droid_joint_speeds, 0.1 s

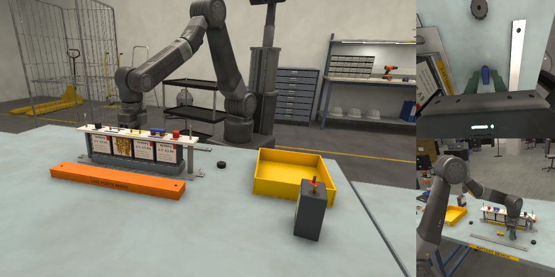R joints 5 41 79 0 60 -118, 584 -108 17, 0 0 -100, -92 -40 0, 32. Torso joints 375. Base. Camera 1039 566 321, -75 -58 -33, -62 78 3

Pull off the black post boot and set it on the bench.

[0.00, -0.16, -0.09, 0.00, 0.25, 0.00, 0.71, 0.001, 0.000, 0.000, 0.00]
